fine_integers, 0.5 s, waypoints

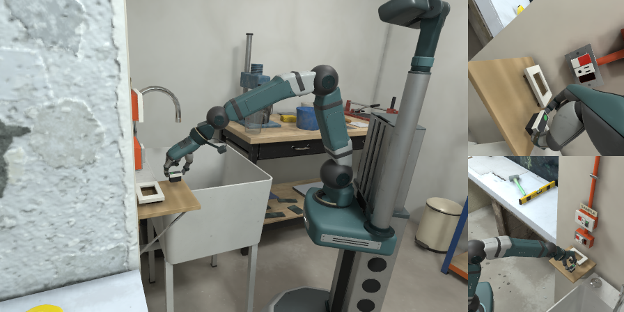R 612 162 51, 27 -25 -93, 75 66 4, 24, tips 15 19 124, 15 74 125, 7 43 68. Base. Camera 290 1027 437, 14 -93 -33, -98 -16 6
61160,16216,5097,11479,25311,-1637,2405,1459,1949,12391,1510,7359,12543,675,4349,6800,0,0,0

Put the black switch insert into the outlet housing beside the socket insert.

62016,17701,9098,12333,21890,3693,914,1492,3003,12205,1624,6271,12347,676,4402,6406,9,0,1
